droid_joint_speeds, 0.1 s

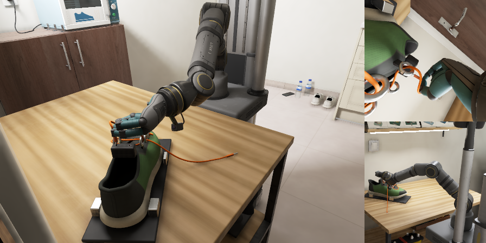R joints -35 42 -9 77 -121 40 59, 698 190 974, 73 -66 -14, 68 72 16, 0, tips 14 33 91, 16 43 92, 6 38 53. Torso joints 424. Base. Camera 893 537 1193, -66 -57 -48, -64 77 -4

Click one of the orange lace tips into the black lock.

[0.00, 0.04, 0.00, 0.02, -0.06, 0.03, 0.08, 1.00, 0.000, 0.000, 0.000, 0.000, 0.000, 0.000, 0.000, 0.000, 0.000, 0.000, 0.000, 0.000, 0.00]
